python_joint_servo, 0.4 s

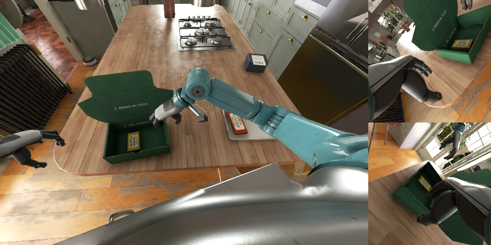R joints 45 31 -50 115 60 -75 -23, 410 -54 1037, 17 -2 -98, 14 99 0, 61, tips 15 9 124, 21 85 126, 4 85 125. L joints 50 87 -62 122 76 -42 8, 398 342 1058, 0 0 -100, -87 50 0, 60, tips 15 -9 124, 21 -84 125, 4 -84 126. Torso joints 429. Base. Head -18 55. Camera 102 -23 1475, 55 -18 -82, -31 -95 0
right.servo_j([0.778, 0.538, -0.877, 2.001, 1.041, -1.303, -0.405])
right.gripper.move(0.061)
right.move_thumb(0.015, 0.009, 0.124)
right.move_index(0.021, 0.085, 0.126)
right.move_middle(0.004, 0.085, 0.125)
left.servo_j([0.878, 1.524, -1.084, 2.128, 1.323, -0.727, 0.135])
left.gripper.move(0.060)
left.move_thumb(0.015, -0.009, 0.124)
left.move_index(0.021, -0.084, 0.125)
left.move_middle(0.004, -0.084, 0.126)
torso.move(0.429)
base.move(0.000, 0.000, 0.000)
head.move(-0.316, 0.959)

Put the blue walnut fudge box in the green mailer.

right.servo_j([0.656, 0.861, -0.719, 2.118, 1.255, -1.223, -0.552])
right.move_thumb(0.015, 0.008, 0.124)
right.move_middle(0.004, 0.084, 0.125)
left.servo_j([0.878, 1.523, -1.084, 2.128, 1.321, -0.729, 0.136])
